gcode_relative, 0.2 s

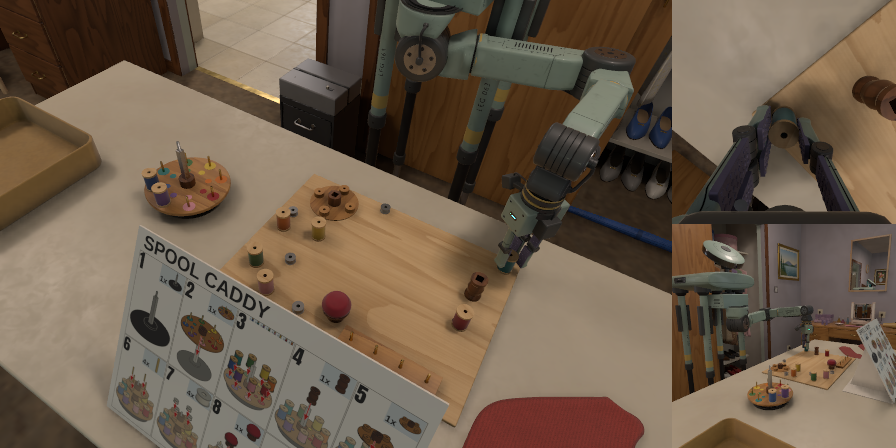R 517 347 48, 0 0 -100, 78 -63 0, 26. Base. Camera 1168 325 709, -60 -32 -73, -52 85 5

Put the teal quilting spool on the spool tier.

G91 G1 X-0.7 Y-10.1 Z9.8 A0.0 B0.0 C0.0 S18.5
